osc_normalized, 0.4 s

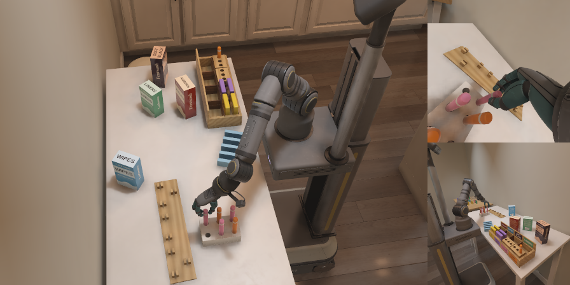R 445 343 115, 0 0 -100, 100 2 0, 15, tips 13 26 105, 18 54 105, 3 53 105. Base. Camera 534 1112 1373, -9 -64 -76, -99 14 1

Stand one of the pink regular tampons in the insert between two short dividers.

[0.000, 0.000, 0.000, 0.000, 0.000, 0.000, 1.00, 0.001, 0.009, -0.002, 0.000, -0.028, 0.001, 0.000, -0.008, 0.000, 0.000, 0.000, 0.000]
